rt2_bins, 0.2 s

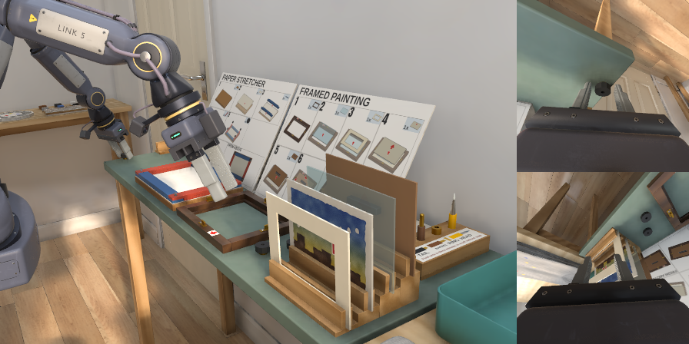R 415 -576 184, 29 -31 -91, 73 69 0, 42. L 511 364 17, 38 14 -91, -35 94 0, 42. Base. Camera 97 -1237 440, 48 82 -31, 86 -51 -5

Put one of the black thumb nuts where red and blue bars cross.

0 128 128 128 128 128 128 158 128 128 127 128 128 128 250 128 128 128
